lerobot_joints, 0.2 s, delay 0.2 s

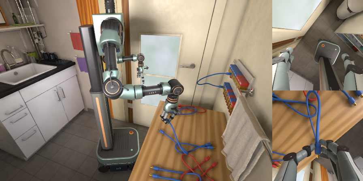R joints -5 41 100 43 -94 163, 384 -428 940, -4 3 -100, -92 -40 3, 10, tips 0 -14 144, 12 12 146, -12 14 146. L joints -27 6 122 5 -95 107, 273 255 893, 0 0 -100, 25 -97 0, 126, tips 0 75 145, 12 -74 147, -12 -74 147. Torso joints 879. Base. Camera 169 -1044 1523, 3 86 -51, 100 -5 -2
{"right_j1.pos": -5.4, "right_j2.pos": 41.4, "right_j3.pos": 99.7, "right_j4.pos": 43.2, "right_j5.pos": -94.2, "right_j6.pos": 162.9, "right_grip.pos": 8, "right_thumb_x.pos": 0.0, "right_thumb_y.pos": -14.0, "right_thumb_z.pos": 144.1, "right_index_x.pos": 11.5, "right_index_y.pos": 11.7, "right_index_z.pos": 146.0, "right_middle_x.pos": -11.5, "right_middle_y.pos": 13.6, "right_middle_z.pos": 146.1, "left_j1.pos": -26.5, "left_j2.pos": 5.6, "left_j3.pos": 121.5, "left_j4.pos": 4.9, "left_j5.pos": -94.7, "left_j6.pos": 107.3, "left_grip.pos": 100, "left_thumb_x.pos": 0.0, "left_thumb_y.pos": 75.1, "left_thumb_z.pos": 145.4, "left_index_x.pos": 11.5, "left_index_y.pos": -74.1, "left_index_z.pos": 146.5, "left_middle_x.pos": -11.5, "left_middle_y.pos": -74.1, "left_middle_z.pos": 146.5, "t1.pos": 879.5, "forward.pos": 0.0, "left.pos": 0.0, "turn_left.pos": 0.0}

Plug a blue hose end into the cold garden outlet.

{"right_j1.pos": 0.4, "right_j2.pos": 49.9, "right_j3.pos": 102.4, "right_j4.pos": 52.1, "right_j5.pos": -102.6, "right_j6.pos": 160.4, "right_grip.pos": 0, "right_thumb_x.pos": 0.0, "right_thumb_y.pos": 18.1, "right_thumb_z.pos": 123.9, "right_index_x.pos": 11.5, "right_index_y.pos": -15.2, "right_index_z.pos": 132.0, "right_middle_x.pos": -11.5, "right_middle_y.pos": -14.0, "right_middle_z.pos": 132.3, "left_j1.pos": -26.5, "left_j2.pos": 5.6, "left_j3.pos": 121.5, "left_j4.pos": 4.9, "left_j5.pos": -94.7, "left_j6.pos": 107.3, "left_grip.pos": 100, "left_thumb_x.pos": 0.0, "left_thumb_y.pos": 75.2, "left_thumb_z.pos": 145.4, "left_index_x.pos": 11.5, "left_index_y.pos": -74.1, "left_index_z.pos": 146.5, "left_middle_x.pos": -11.5, "left_middle_y.pos": -74.1, "left_middle_z.pos": 146.5, "t1.pos": 879.5, "forward.pos": 0.2, "left.pos": 0.0, "turn_left.pos": 0.0}
